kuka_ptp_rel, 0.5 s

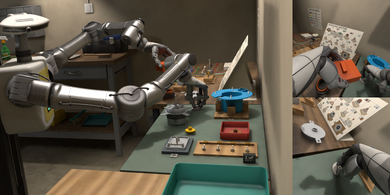R joints 73 26 -39 64 -133 77 -155, 784 -17 22, 0 0 -100, 97 26 0, 10, tips 16 36 134, 25 60 136, 7 66 136, -11 43 71. L joints 98 72 -79 103 -108 52 -74, 689 148 194, 30 -60 -74, -89 -45 0, 67, tips 12 -9 134, 26 -92 135, 7 -93 136, -11 -93 131. Torso joints 533. Camera 399 -1540 496, 10 96 -26, 99 -12 -8

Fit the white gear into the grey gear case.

R: PTP_REL {A1 1.48, A2 0.39, A3 0.65, A4 0.22, A5 0.70, A6 1.71, A7 -0.08}
R: GRIP(0.0)
R: SET_thumb({thumb_x 0.5, thumb_y 7.9, thumb_z -2.4})
R: SET_index({index_x -1.4, index_y -6.3, index_z -2.7})
R: SET_middle({middle_x -1.0, middle_y -3.5, middle_z -1.5})
R: SET_ring({ring_x 0.0, ring_y -0.3, ring_z -5.4})
L: PTP_REL {A1 0.07, A2 0.07, A3 0.03, A4 0.08, A5 0.05, A6 0.06, A7 0.00}
L: GRIP(52.8)
